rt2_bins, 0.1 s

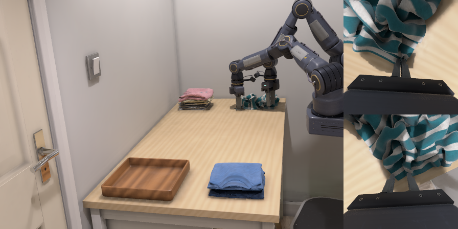R 412 -130 33, -1 0 -100, -21 -98 0, 34. L 576 -74 14, 0 0 -100, -57 82 0, 3. Base. Camera -239 1929 634, 51 -81 -28, -86 -51 -8

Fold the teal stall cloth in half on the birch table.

0 128 128 128 127 128 115 176 128 128 128 128 128 128 250 128 128 128
